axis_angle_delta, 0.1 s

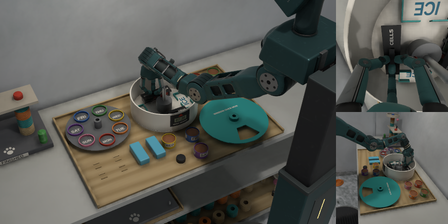R 666 14 63, 2 -5 -100, -73 68 -5, 11, tips 0 -14 151, 13 7 151, -11 6 151. Base. Camera -566 960 1333, 57 -48 -67, -64 -77 0

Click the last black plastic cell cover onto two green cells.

position: -0.1 -0.1 -1.5; rotation: 0.05 1.00 -0.04 0.6; gripper: 0.0; thumb: 0.0 0.6 -0.3; index: -0.6 -0.5 -0.3; middle: 0.4 -0.2 -0.2
base: 0.0 0.0 0.0
